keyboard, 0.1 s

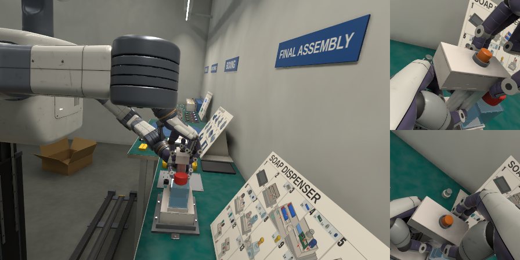R -9 251 679, 0 100 0, 100 0 7, 36, tips 15 21 124, 24 72 125, 7 72 125, -10 43 56, -22 42 51. L -9 326 686, 6 44 -90, -100 0 -7, 11, tips 15 -29 124, 16 -64 125, 6 -44 66, -10 -41 58, -21 -40 53. Base. Camera 447, 3 22 97, 99 -12 0

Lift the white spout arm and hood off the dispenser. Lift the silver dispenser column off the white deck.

R> r2 x15 L> r2 x11
